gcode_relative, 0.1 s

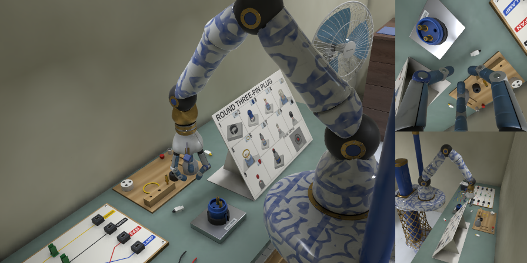R 471 90 130, 0 1 -100, 98 19 0, 31, tips 0 -24 146, 20 11 146, -20 12 146. Base. Camera -148 714 795, 58 -63 -51, -76 -64 -8

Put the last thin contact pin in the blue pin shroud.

G91 G1 X26.9 Y-0.5 Z-0.2 A0.2 B0.1 C-5.0 S32.8
